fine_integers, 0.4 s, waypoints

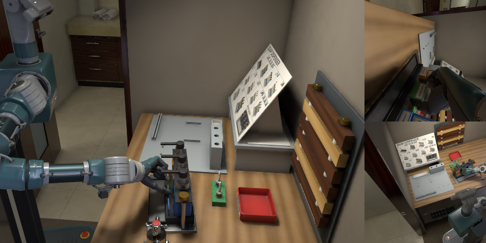R 484 -381 77, 75 -8 -65, 13 99 2, 30, tips 15 16 124, 15 77 126, 6 45 66, -10 42 59, -22 40 54. Base. Camera 357 -1204 750, 18 86 -47, 98 -19 2
48365,-38105,7692,1574,22761,-397,2965,1539,1626,12426,1512,7727,12565,625,4456,6620,-959,4205,5913,-2173,4032,5376,0,0,0

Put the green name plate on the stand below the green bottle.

48376,-38096,5910,1569,22760,-408,1470,1517,2230,12380,1488,7215,12438,627,4458,6611,-970,4133,5980,-2156,4032,5367,1,11,1
